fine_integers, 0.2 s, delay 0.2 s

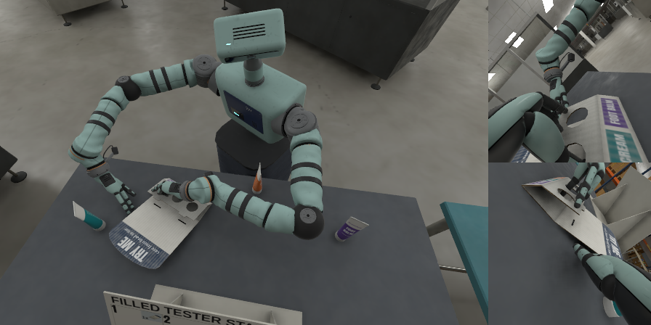R 637 -136 -6, 15 -1 -99, 6 100 0, 24, tips 47 87 63, 22 118 85, 3 129 86. L 521 3 32, 23 -35 -91, -49 77 -42, 61, tips 12 11 103, 13 -89 104, 5 -36 62. Base. Camera 615 422 735, -44 -37 -82, -67 74 3
63672,-13602,-563,838,29938,-94,2368,4686,8719,6258,2195,11801,8463,344,12892,8569,52127,276,3216,-8227,28377,-6179,6057,1237,1061,10269,1303,-8879,10393,528,-3635,6247,0,0,0

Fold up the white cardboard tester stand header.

62762,-10917,-626,1435,29923,-134,2414,4753,8702,6263,2217,12036,8134,344,12849,8562,52320,125,2458,-8535,28511,-5613,6073,1587,1148,10267,1295,-8995,10353,529,-3636,6256,14,-11,-1
